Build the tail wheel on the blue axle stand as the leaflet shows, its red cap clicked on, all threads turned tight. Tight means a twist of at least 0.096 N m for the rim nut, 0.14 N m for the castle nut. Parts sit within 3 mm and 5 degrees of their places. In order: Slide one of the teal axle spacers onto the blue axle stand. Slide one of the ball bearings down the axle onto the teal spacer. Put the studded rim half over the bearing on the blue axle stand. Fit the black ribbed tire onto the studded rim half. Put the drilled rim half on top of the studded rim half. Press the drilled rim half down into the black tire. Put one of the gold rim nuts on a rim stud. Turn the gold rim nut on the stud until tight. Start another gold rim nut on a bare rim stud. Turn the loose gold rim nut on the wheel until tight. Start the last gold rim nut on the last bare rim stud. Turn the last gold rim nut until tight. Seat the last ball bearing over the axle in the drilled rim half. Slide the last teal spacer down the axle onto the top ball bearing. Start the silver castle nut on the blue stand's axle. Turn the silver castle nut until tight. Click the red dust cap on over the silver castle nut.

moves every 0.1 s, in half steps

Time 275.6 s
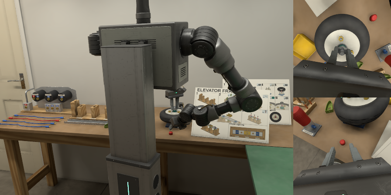C515 R535644597472566570593500537044e618585536 L541631645500600500409500458026e494521647

hold
hold
L500500500500502500510
L500500500500502500509
hold
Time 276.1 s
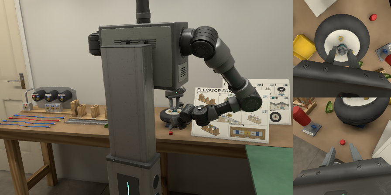C515 R535644597472566570593500537044e618585536 L541631645500600500409500459035e494521647

hold
hold
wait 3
R492516519 L498488499
R485532539 L498474499
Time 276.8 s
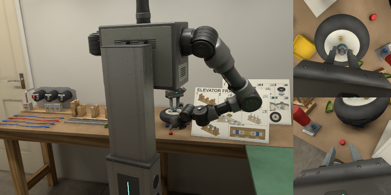C515 R534645598472566570593500537044e617586537 L541630645500600500409500459034e494521647

R479538549501502498500 L499464502
R480538545 L498458503498496499500
R485534532500500500500 L495436506491482495500
R492528519 L491416511482466491500
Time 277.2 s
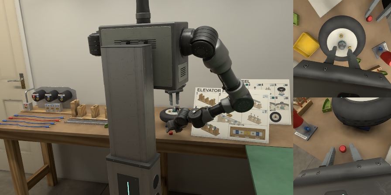C515 R531653607473566570593500537044e611588543 L541621646501600498411500455034e490514649

R496516512 L485402519475450483500
R498506503500500500460 L479402524472442478500
R497500500500500500460 L475404529473440473500
R498500499500500500460 L474402530475440470500
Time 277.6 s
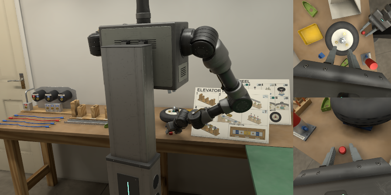C515 R530655609472565570593500537036e610589544 L537601650520597484435501424034e467506659

R500500500500500500464 L473404527479440468500
L474404530480440467500
L475408529484440465500
L472412529490440464500
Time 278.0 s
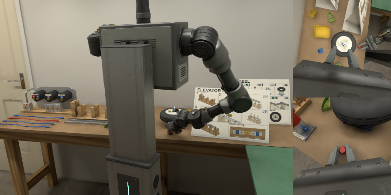C515 R530655609472565570593500537023e610588544 L532581656548586486472500404034e438505662

L472416526494440462500
L475420526499442463500
L478434521500448467500e425502482
L485450516504456472500
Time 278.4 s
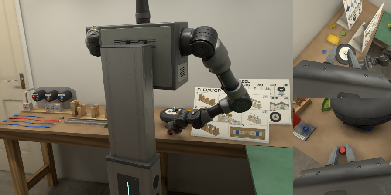C515 R530655609472565570593500537023e610588544 L526565662570571509513500401034e416506659

L493472509502474484500
hold
hold
L500502500
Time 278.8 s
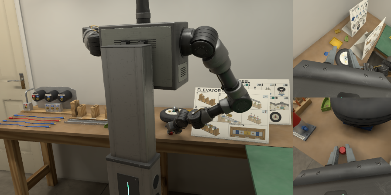C515 R530655609472565570593500537023e610588544 L525561663573566519525500403034e413506658

hold
hold
R500476500
R500452503
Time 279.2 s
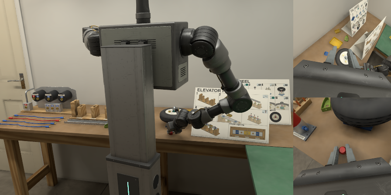C515 R530654609472565570593500537023e610588544 L525561663573566518525500403034e413506658

R504424508500502500500
R506408515500504500500
R510392529500506500500e527460534
R517394544500510500500e527450547
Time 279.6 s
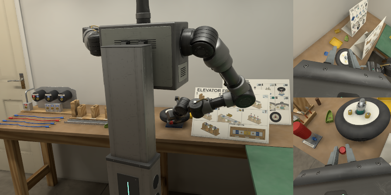C515 R531635612474566571594500535023e616582548 L525561663573566518524500403034e413506658

R525408565500512500500
R531428583500514500500
R536456593500516500500
R536478590498518499500
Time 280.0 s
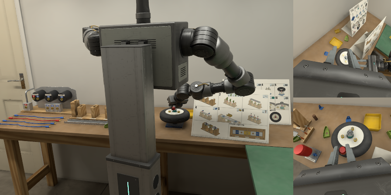C515 R537620627481565573597500525023e619571559 L525561663573566518525500403034e413506658

R530496572498516499500
R522504550500512500500
R512504527
hold
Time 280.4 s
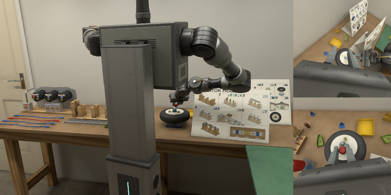C515 R542620639488566575599500517023e617570563 L525561663573566518524500403034e413506658

hold
hold
hold
R496502518
R493504538
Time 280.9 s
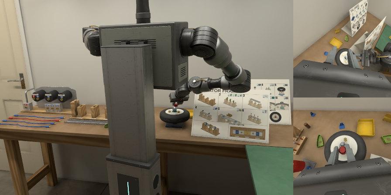C515 R542620640487565575599500517023e616570564 L525561663573566518524500403034e413506658

R492504545
R493506535
R498508519
R499512504
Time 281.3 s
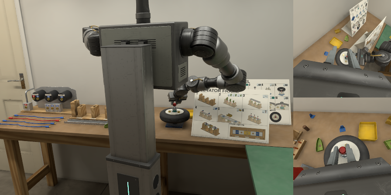C515 R541621648487566575599500517023e613570567 L525562663573566518525500403034e413506658

R501514498
R501514498
R500510500
hold
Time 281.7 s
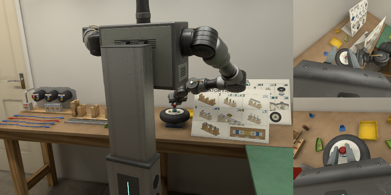C515 R541624647487565575599500517023e612570567 L525561663573566518524500403034e413506658

hold
hold
hold
R500508500497500500500
R499514502
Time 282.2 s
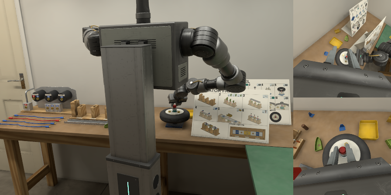C515 R541624647487566574599500517023e612571567 L525561663573566518524500403034e413506658

R500522500496500499500
R500528500
hold
hold
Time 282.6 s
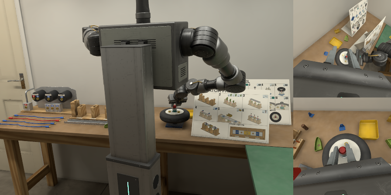C515 R541625647487565575599500517023e612571567 L525561662573566518524500403034e413506658

R500518500496500499500
R500508500
R500504500498500499500
hold
hold
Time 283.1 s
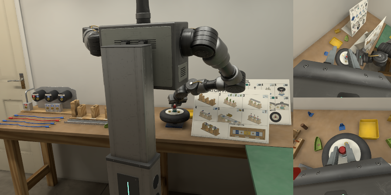C515 R541625647487566574599500517023e612571567 L525561663573566518524500403034e413506658

hold
hold
R500500500500500500500
R500496500
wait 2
